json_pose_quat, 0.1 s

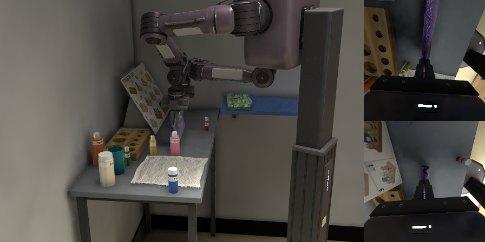R 548 -74 110, 8 4 -100, -88 -46 -9, 4. L 459 98 111, 7 4 -100, -88 -47 -8, 4. Base. Camera -556 1415 688, 56 -76 -32, -81 -59 -2
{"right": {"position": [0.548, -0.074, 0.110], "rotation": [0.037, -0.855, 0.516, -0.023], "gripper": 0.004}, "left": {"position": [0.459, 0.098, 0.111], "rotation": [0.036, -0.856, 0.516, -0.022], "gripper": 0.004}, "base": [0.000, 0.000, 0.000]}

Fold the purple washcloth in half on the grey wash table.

{"right": {"position": [0.534, -0.081, 0.096], "rotation": [0.037, -0.855, 0.517, -0.023], "gripper": 0.000}, "left": {"position": [0.445, 0.090, 0.096], "rotation": [0.036, -0.856, 0.516, -0.021], "gripper": 0.000}}
